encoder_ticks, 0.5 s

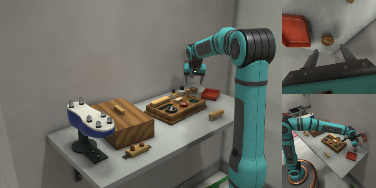R joints 14 3 107 -11 45 22, 741 -195 66, 39 -23 -89, 50 87 0, 70. Camera -588 658 640, 86 -34 -38, -38 -92 -2
2204,2082,3263,1928,2557,2301,70

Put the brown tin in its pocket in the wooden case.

2203,2088,3275,1915,2537,2323,70
